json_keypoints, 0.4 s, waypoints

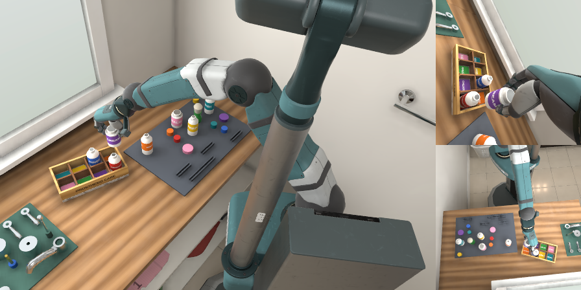R 338 595 181, 19 -4 -98, 19 98 0, 38, tips 15 20 124, 24 72 126, 6 72 125. Base. Camera -402 282 1013, 67 -3 -75, 8 -99 11
{"arm": {"points": [315.3, 599.9, 299.1, 332.3, 567.0, 181.4, 343.4, 623.5, 181.3], "thumb": [15.1, 19.6, 124.5], "index": [24.0, 72.3, 125.8], "middle": [6.2, 72.1, 125.2]}, "base": [0.0, 0.0, 0.000]}

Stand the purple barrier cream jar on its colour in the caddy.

{"arm": {"points": [253.8, 636.2, 260.9, 274.0, 612.6, 143.0, 278.0, 655.5, 143.0], "thumb": [16.1, 31.4, 122.4], "index": [23.1, 65.4, 124.7], "middle": [6.2, 67.8, 124.1]}, "base": [0.1, 0.0, 0.000]}
